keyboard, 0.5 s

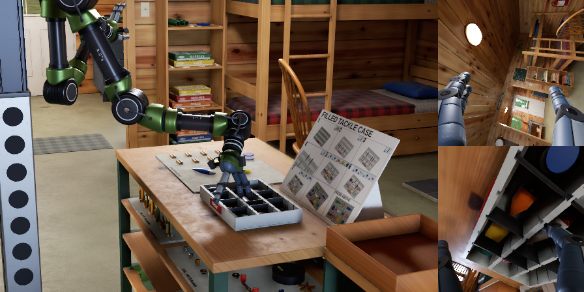R 55 682 1890, 10 96 -26, 52 17 84, 126, tips 0 -104 126, 12 49 146, -12 76 146. L -406 240 2920, 35 -29 89, 10 96 27, 126, tips 0 75 145, 12 -74 147, -12 -74 147. Base. Camera 718, 0 26 97, 100 -1 0

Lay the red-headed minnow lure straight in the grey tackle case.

R> f1 index 0 -7 2 middle 0 11 -4
